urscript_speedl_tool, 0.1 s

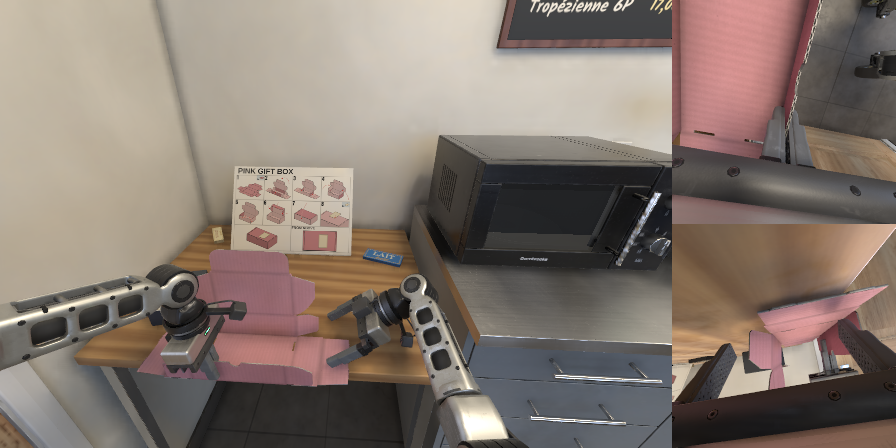R -5 489 420, -82 58 -1, 1 0 -100, 110. L -236 492 341, 13 99 -1, -6 0 -100, 1. Base. Camera 521, 0 45 89, 100 0 0

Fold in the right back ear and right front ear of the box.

speedl(in_tool([-0.051, -0.013, 0.108, 0.00, 0.00, 0.00]), a=5) # right
rq_move(0) # right
speedl(in_tool([0.001, 0.004, -0.002, -0.06, -0.02, 0.02]), a=5) # left
rq_move(255) # left
set_base([0.000, 0.000, 0.00])
